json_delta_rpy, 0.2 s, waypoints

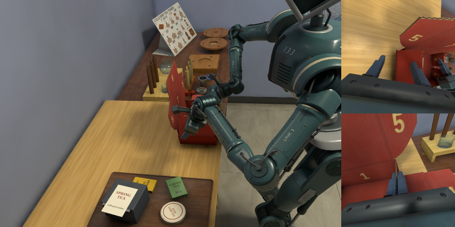R 443 -218 61, 89 -9 -44, -10 -100 0, 2. L 476 60 121, 37 -43 -82, -28 -90 34, 65. Base. Camera 404 1023 878, 11 -81 -57, -99 -6 -10

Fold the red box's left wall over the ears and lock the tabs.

{"right": {"position": {"x": 0.6, "y": 0.4, "z": -10.9}, "rotation": {"roll": -0.4, "pitch": 0.4, "yaw": 0.7}, "grip": 0.03}, "left": {"position": {"x": 0.3, "y": -35.9, "z": -3.1}, "rotation": {"roll": -0.3, "pitch": -2.3, "yaw": -0.1}, "grip": 0.64}, "base": {"forward": -0.1, "left": -0.1, "turn_left": 0.0}}
